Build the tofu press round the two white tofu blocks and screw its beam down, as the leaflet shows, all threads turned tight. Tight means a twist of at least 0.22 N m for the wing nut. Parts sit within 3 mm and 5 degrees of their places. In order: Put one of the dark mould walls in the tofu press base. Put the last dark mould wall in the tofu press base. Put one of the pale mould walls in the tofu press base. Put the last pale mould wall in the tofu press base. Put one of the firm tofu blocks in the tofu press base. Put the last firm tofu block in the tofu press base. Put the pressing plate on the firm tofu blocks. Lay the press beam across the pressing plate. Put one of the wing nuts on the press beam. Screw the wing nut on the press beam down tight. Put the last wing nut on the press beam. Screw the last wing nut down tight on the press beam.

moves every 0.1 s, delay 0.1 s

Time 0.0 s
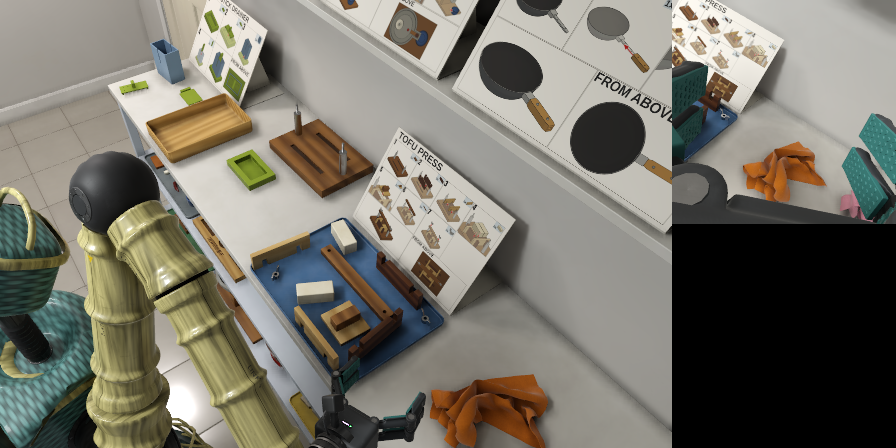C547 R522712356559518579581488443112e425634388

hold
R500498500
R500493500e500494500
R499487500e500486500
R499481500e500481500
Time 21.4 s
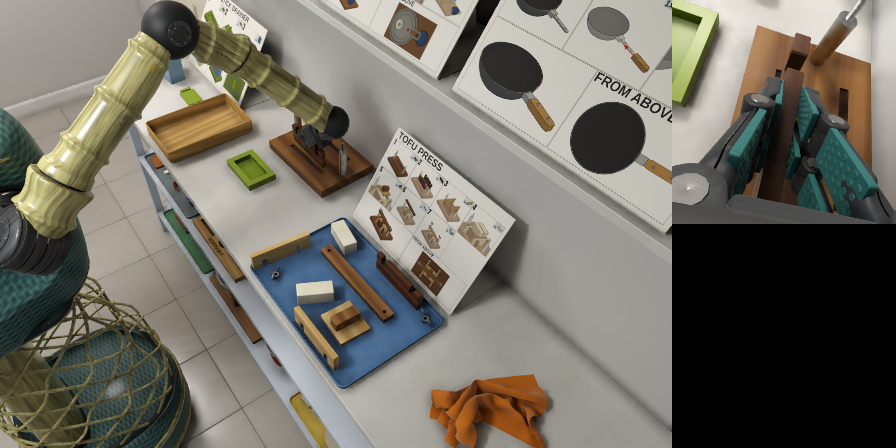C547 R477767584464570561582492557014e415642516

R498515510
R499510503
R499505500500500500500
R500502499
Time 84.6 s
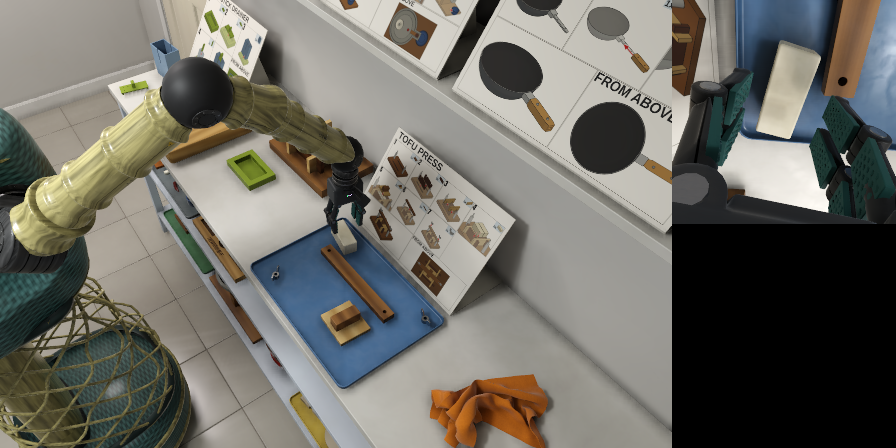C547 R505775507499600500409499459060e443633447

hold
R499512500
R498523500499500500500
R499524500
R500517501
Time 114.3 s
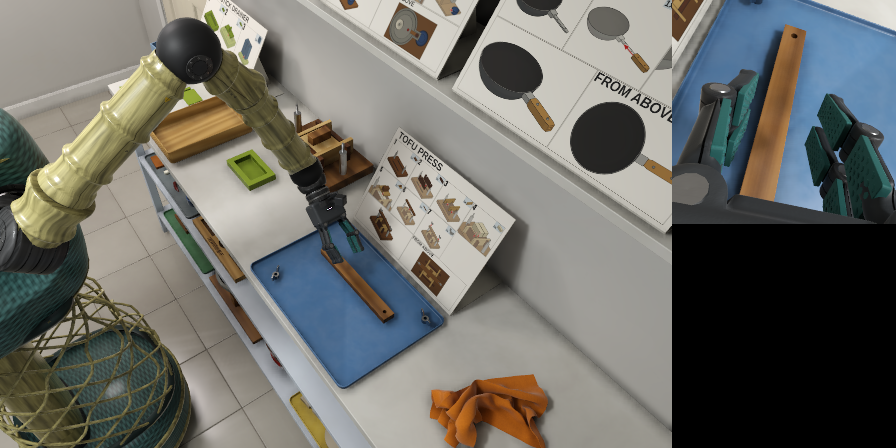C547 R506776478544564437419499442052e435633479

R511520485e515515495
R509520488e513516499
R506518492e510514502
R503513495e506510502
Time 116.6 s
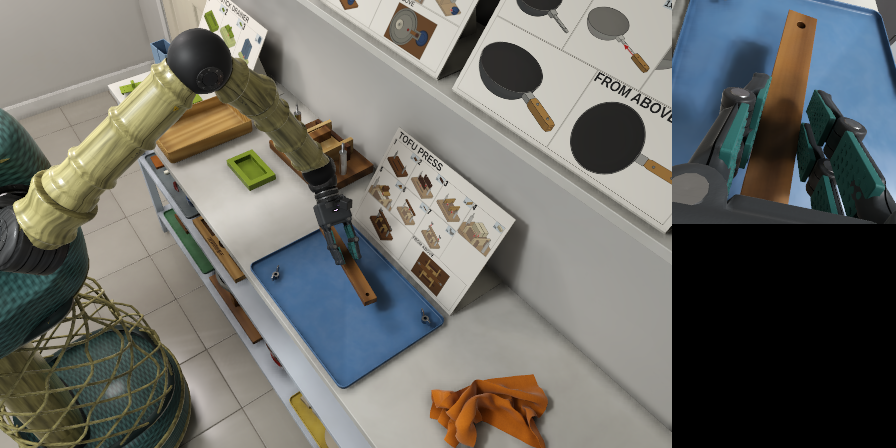C547 R505775478528564429408499462033e438636478

R481477523500519500500e496499507
R482479524499519500500e497501507
R483480524499519500500
R483481524499520501500
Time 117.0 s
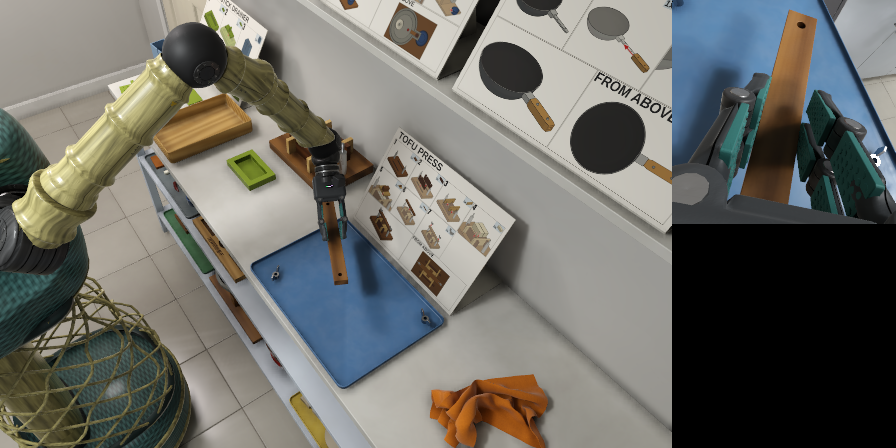C547 R497765488507564424400499490033e436635480

R483481524500520500500
R485482524500519500500
R486482524500519500500
R487484524499520500500
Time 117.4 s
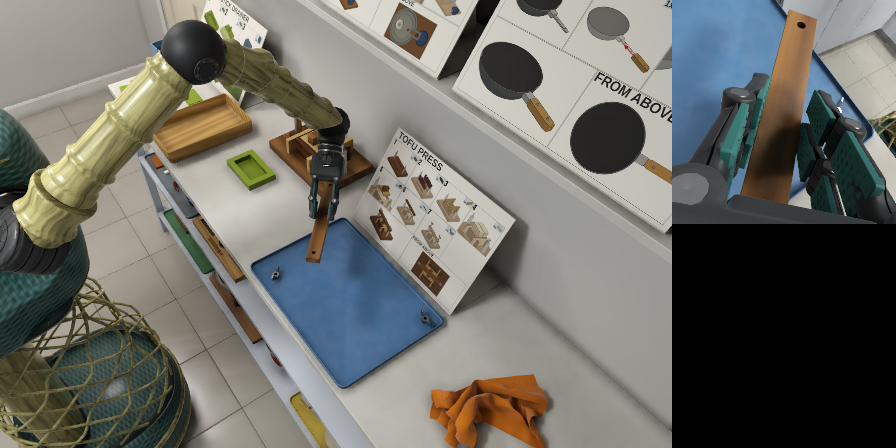C547 R490757499485564425402499519033e434636484

R487485525499520501500e503506504
R488486526500519501500e504506503
R489487525500519500500e503505503
R489487525500520500500
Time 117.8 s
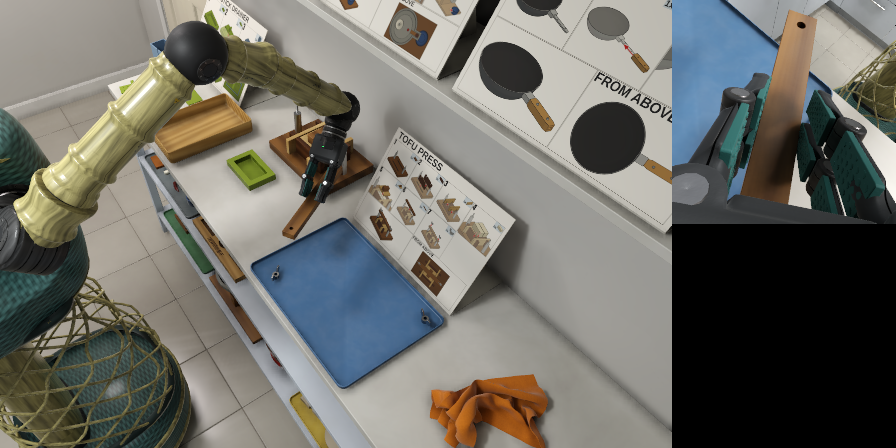C547 R485750510464564432411499546033e435638486

R490488525500519500500
R492489526500519500500
R492490526500520500500
R493491526500520501500
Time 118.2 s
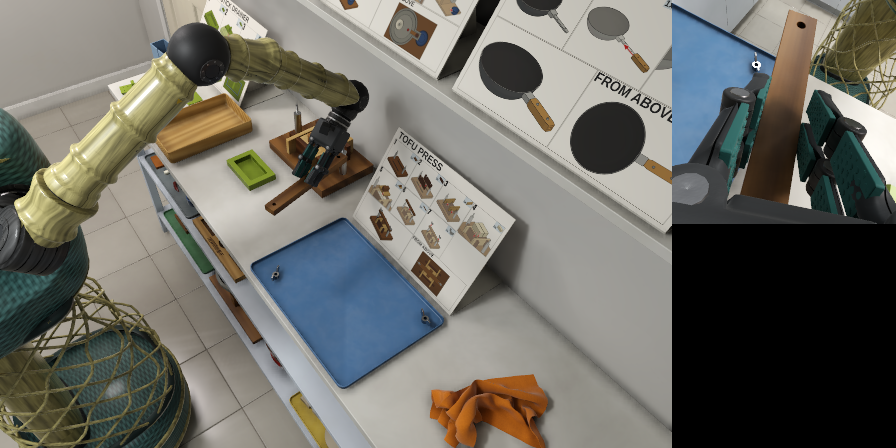C547 R481745521447564444428500569033e435639488

R494492526500520501500
R495493527500520500500
R495493527500519500500
R496494527500519500500
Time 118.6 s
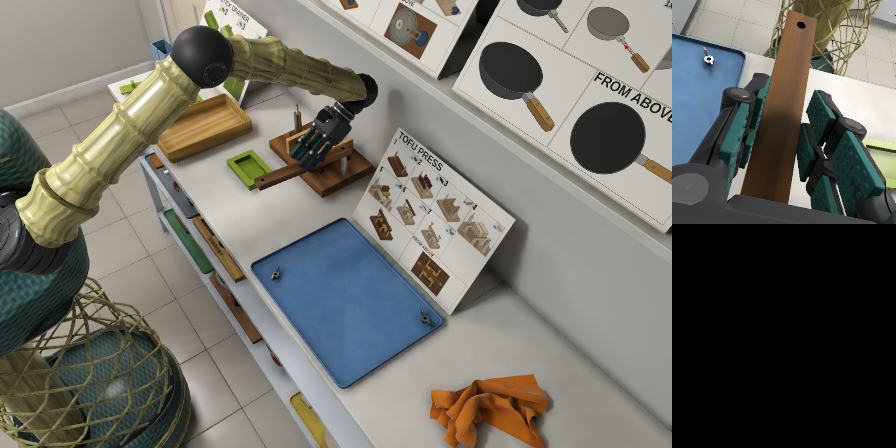C547 R478742532433564462451500587033e436641489

R497495527500520500500
R498496527500520500500
R499497527500520500500
R500498528500520500500
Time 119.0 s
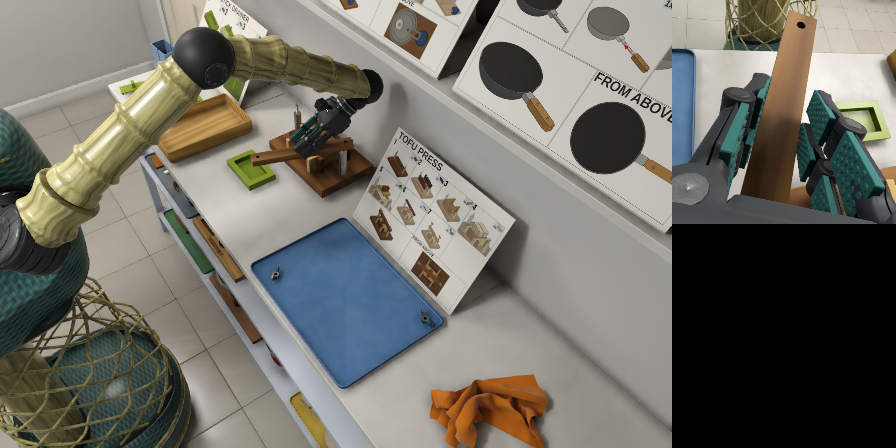C547 R477739544425564482477500597033e437642490

R500499528500519500500
R501500528500519500500
R502501529500520500500
R504502528501520500500
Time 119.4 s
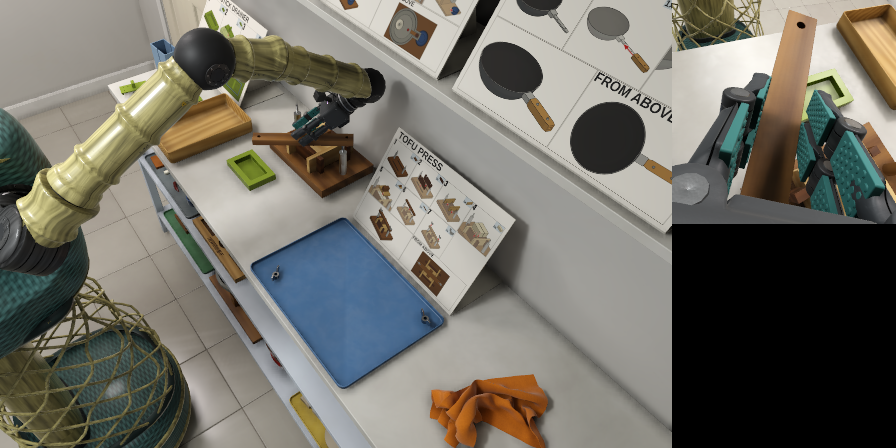C547 R477739557423564504506501600033e437643490

R504502528501520499500
R505503528500520499500
R506504529500520500500
R507505530500520500500
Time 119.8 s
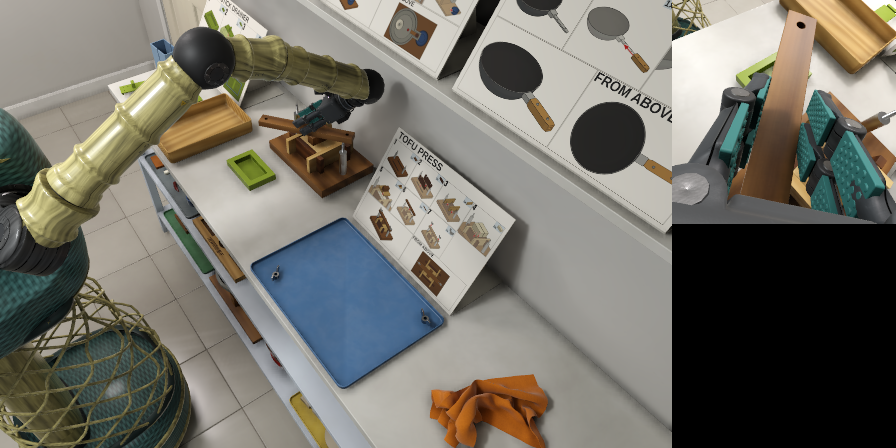C547 R478740569428565526534501594033e437643490

R507506529500519500500
R508507529500520499500
R508508529500520499500
R509508528500519499500
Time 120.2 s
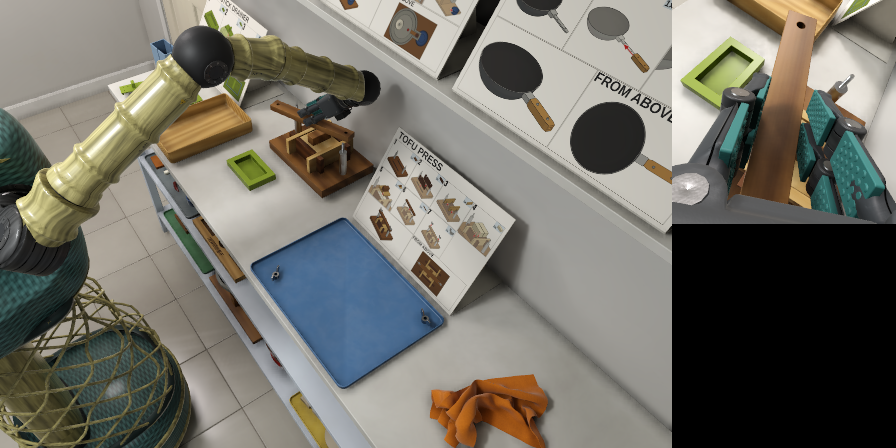C547 R482742582438565545559501581033e436643492

R509509526501518500500
R508512521501514500500
R505515514500510499500
R503513507e498504507
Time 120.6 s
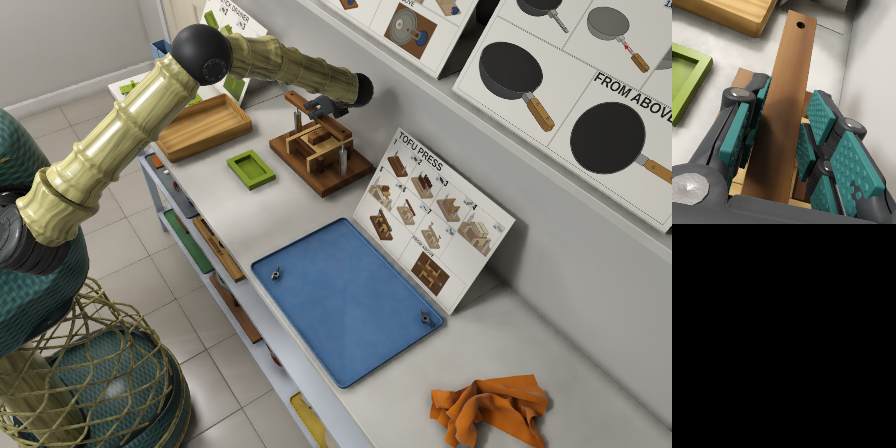C547 R485746593451565559577500564033e435644495

R500509502500502500500
R499505500
R500503499
hold
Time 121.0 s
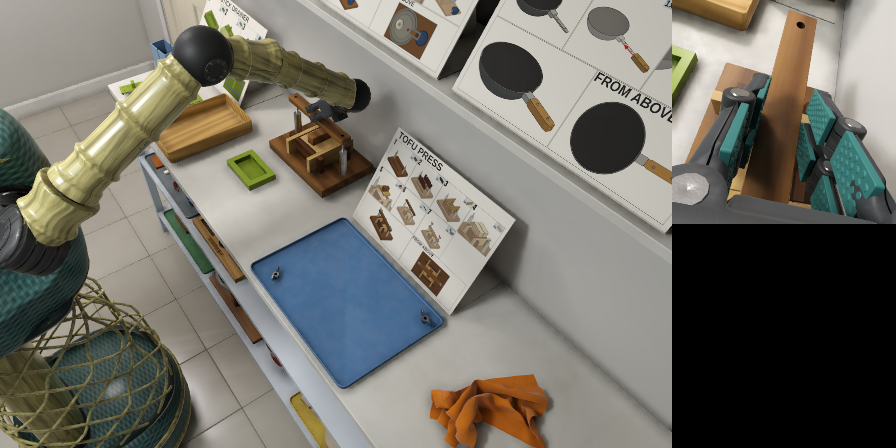C547 R486751595454565561580500560033e435645497

hold
hold
R500503500
R500505501
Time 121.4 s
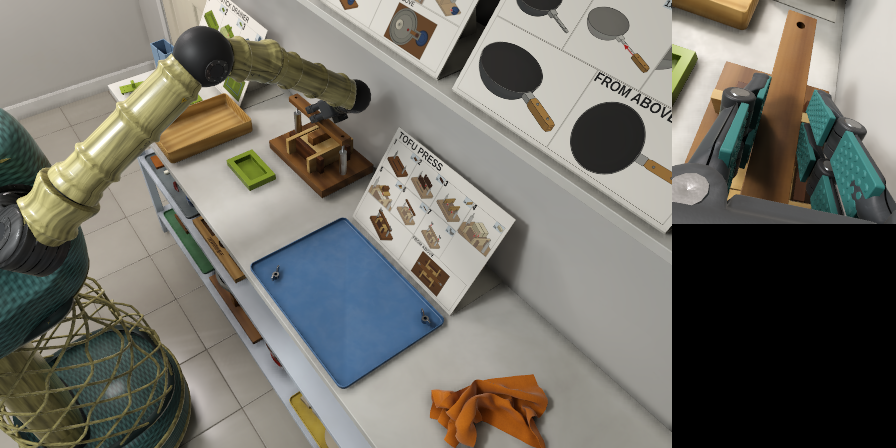C547 R486751595454565561580500560033e435646497

R500505501
R500504500
hold
R499502500
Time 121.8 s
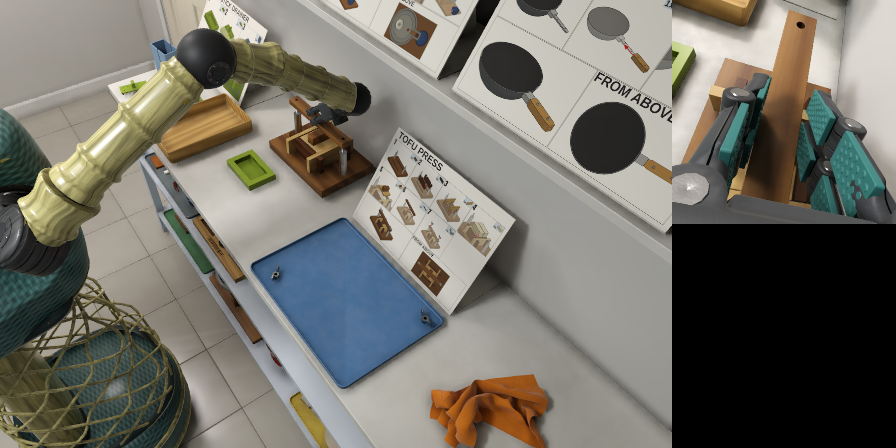C547 R486753595454565561580500560033e436647497

R500503500
R500503500
hold
hold
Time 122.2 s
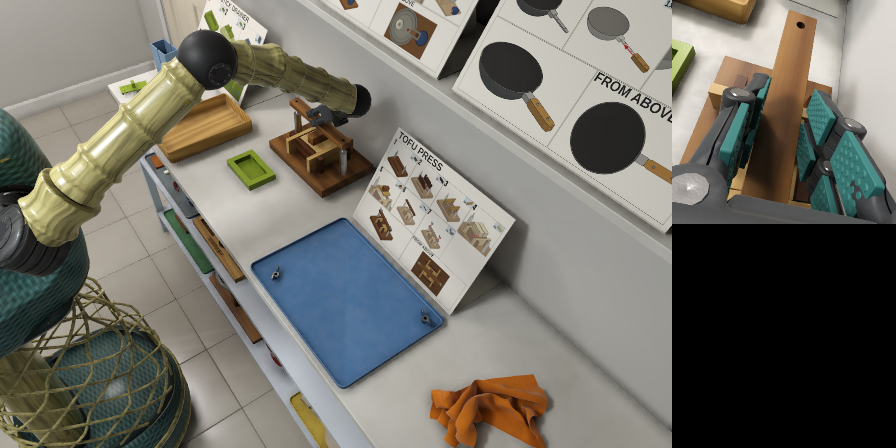C547 R486755595454565561580500560033e436648497

R499499500
hold
R500500500
R500504500
R499509500
R499512500
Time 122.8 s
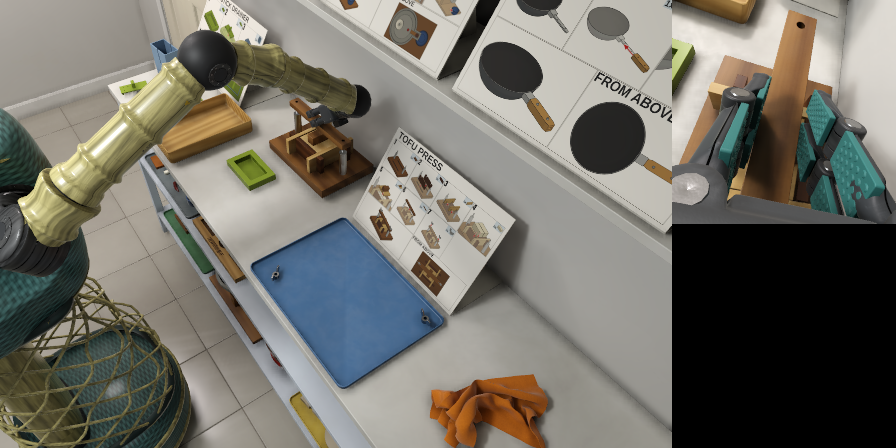C547 R486755595454565561580500560033e436648497

R500512500
R500509500
R499506500
R499503500
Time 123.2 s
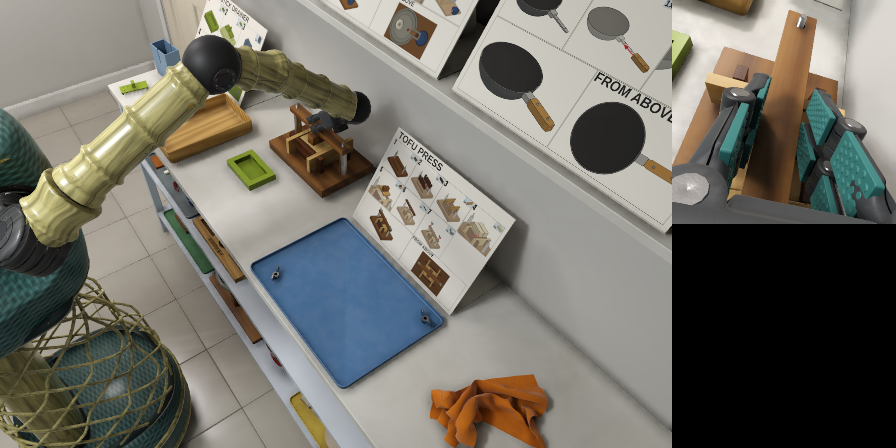C547 R486761595454565561580500560033e438651498

R499502500
hold
hold
R500502500500500500513
hold
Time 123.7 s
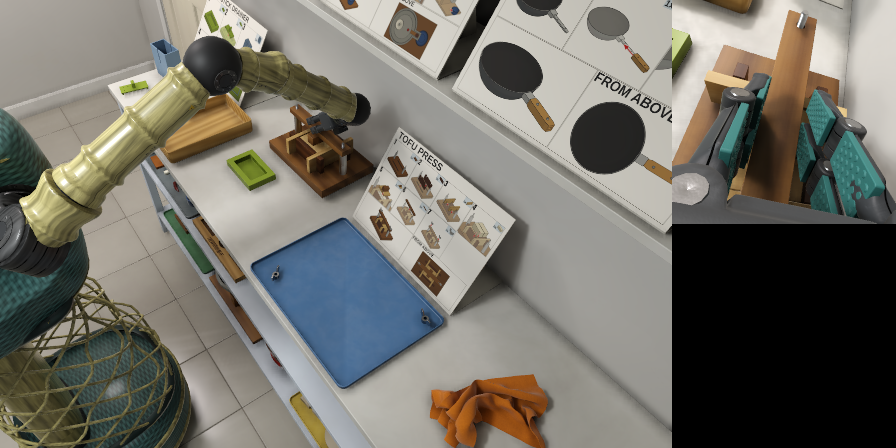C547 R486761595454565561580500560033e438651498

hold
hold
hold
hold
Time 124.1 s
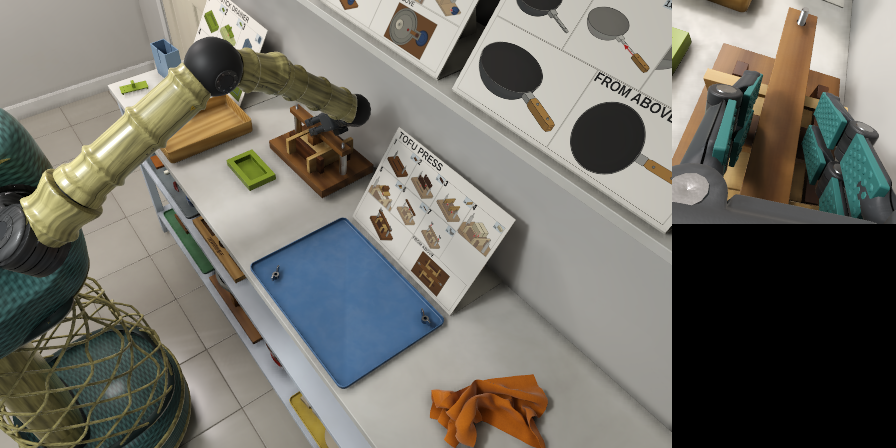C547 R486762595454565561580500560046e438652498

hold
R499486499499499499500
R497474495499497499497
R494475484498492497500
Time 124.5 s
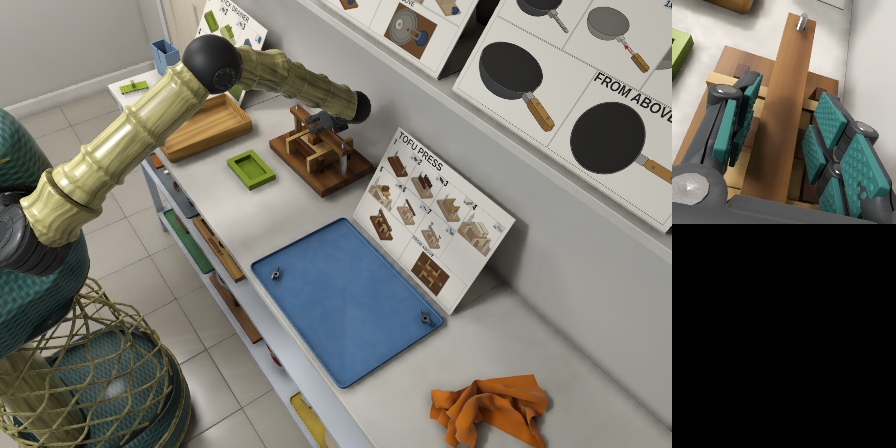C547 R486758595454565560579500561046e438650498

R493486473496487496500
R493495468496483495500e492489499
R492502467496482495497
R491503467495482495500
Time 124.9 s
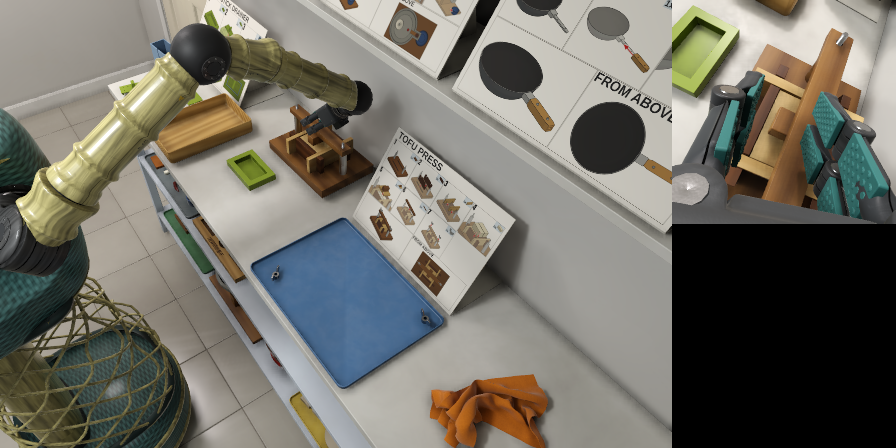C547 R483753583448571547566498575041e434644496

R492504467495483494500
R492504467496483494500
R493504466496482494496
R493505466496482494500
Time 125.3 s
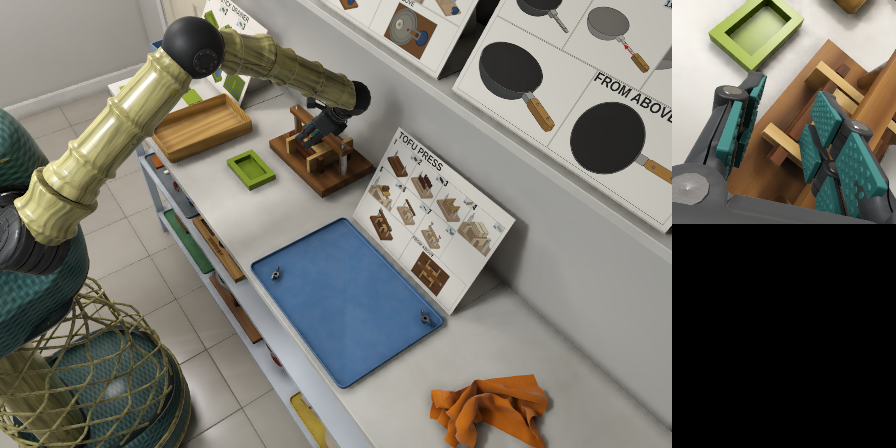C547 R479754569445578529544498590037e431640495

R492506467497482494500
R492506467497482493500
R493506466498482493496
R493506467498483493500
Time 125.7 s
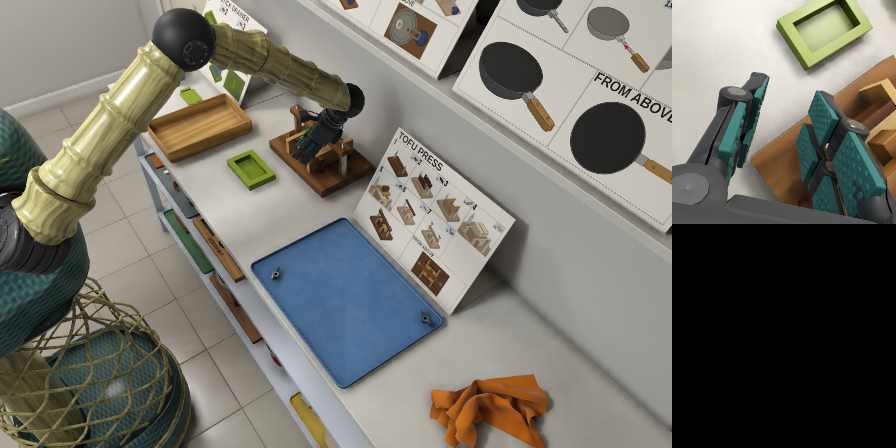C547 R476757554447584512519498598033e428635494

R493507467498483493500
R492508467499482493500
R493507467500482493497
R493507467500483493500
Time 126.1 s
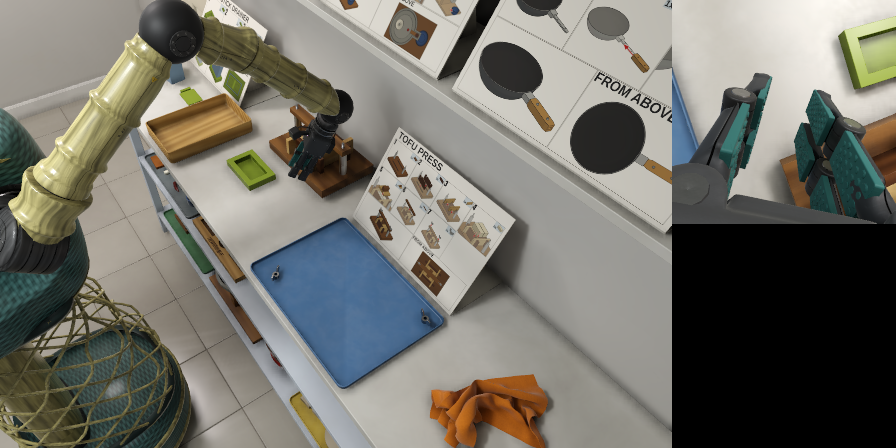C547 R473760539455589498493498600030e424629491

R493508468500483493500
R493509468501483493500
R493508467502483493500
R493509467502483494500
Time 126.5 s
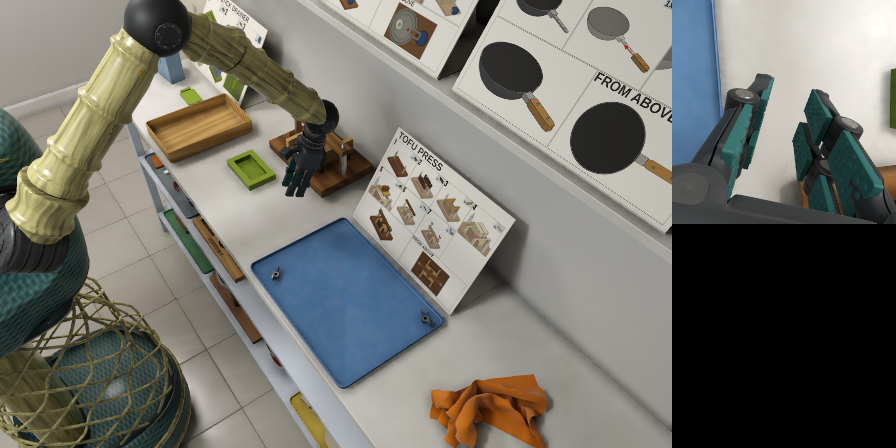C547 R470764525466593490467498594029e420623486

R493509468502483494497
R493510468502483494500
R493510468503483494500
R493510468504483494500
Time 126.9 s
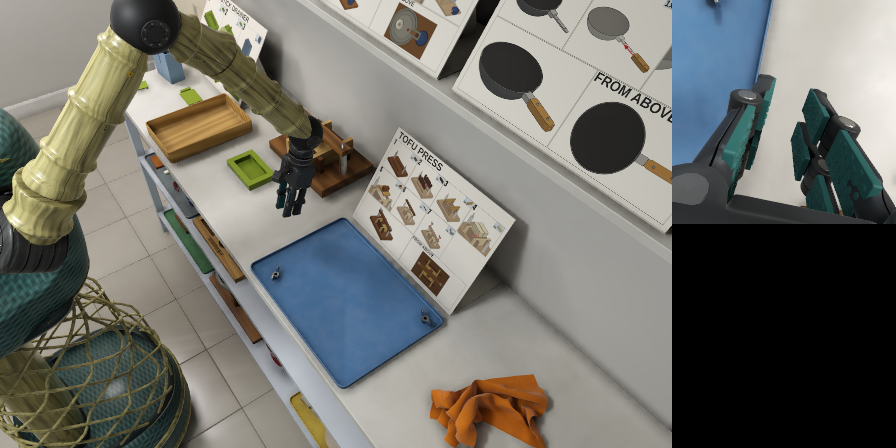C547 R467768511477597487444498583026e418617479

R493510468504483494500
R492511468504483495500
R492512468504483495500
R493512469505483496500
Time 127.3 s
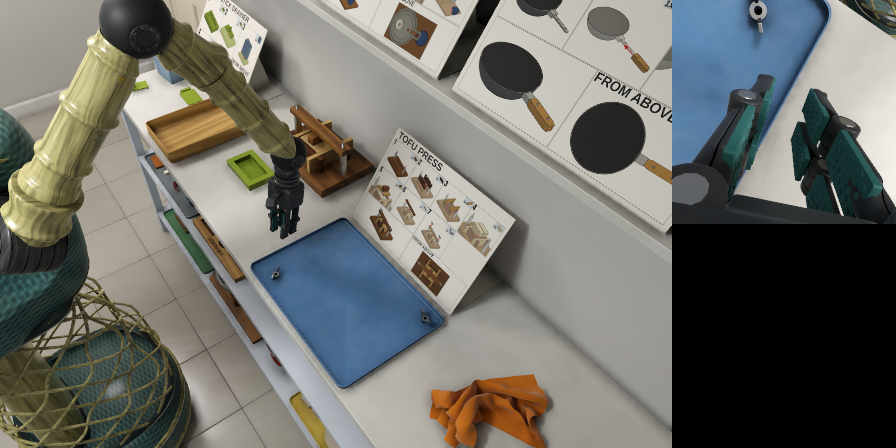C547 R464773497489599489424498565026e417613469

R493512469505483496500
R493512470505484496500
R493511472505486496500
R494508477504488497500
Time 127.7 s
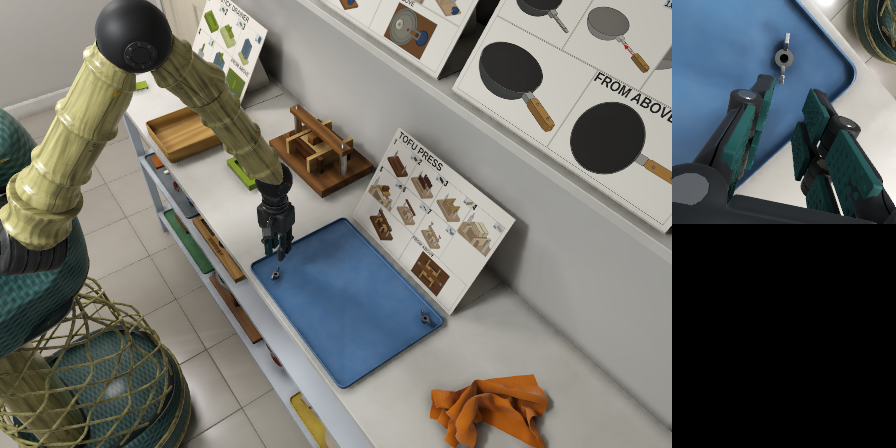C547 R461778483496600496410499544026e420612456

R496507482502490498500
R498504489501494499500
R498502494501497499500
R499500497
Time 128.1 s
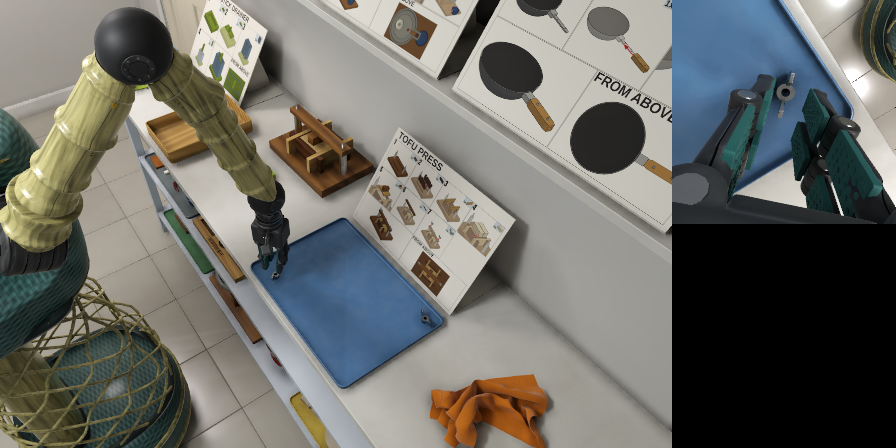C547 R459781476499600500405499532026e422612448

R499500498
hold
hold
R500500501500499500500
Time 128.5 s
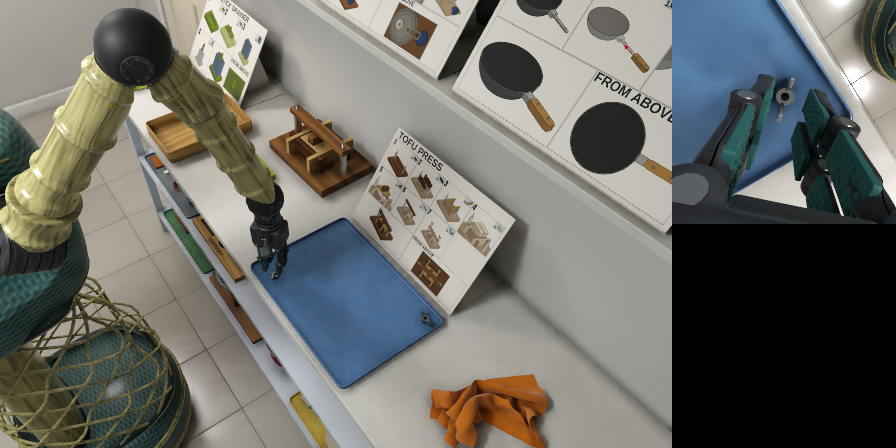C547 R459781476500600500405500532026e422612447

hold
hold
R499510500
R499520500
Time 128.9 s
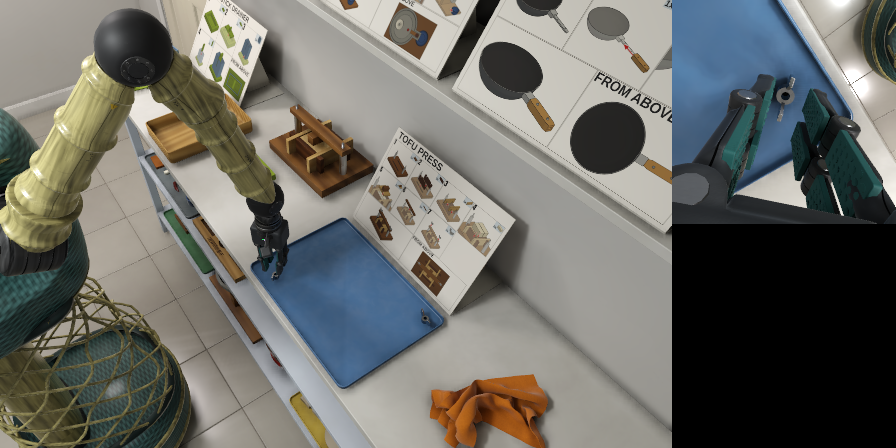C547 R459782476500600500405500531026e422612447

R500521501500500501500
R500514501
R499506500
R499501500
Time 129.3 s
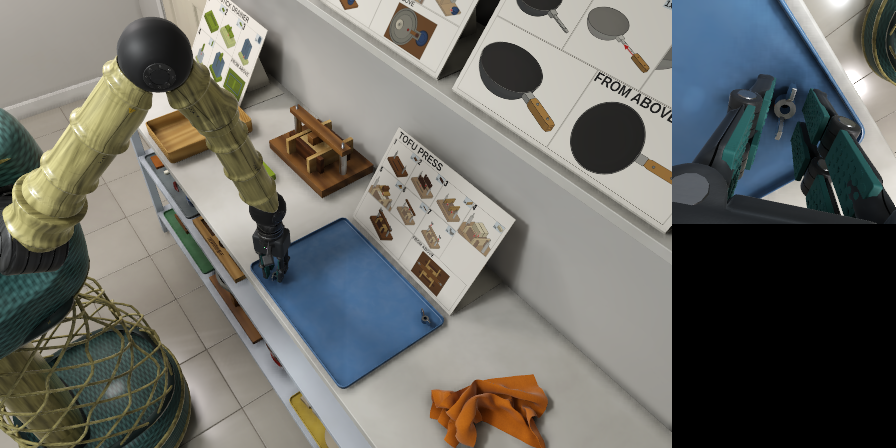C547 R459790476499600500405499531026e428618451

R499500500
R499500500500500500474
hold
R500499500
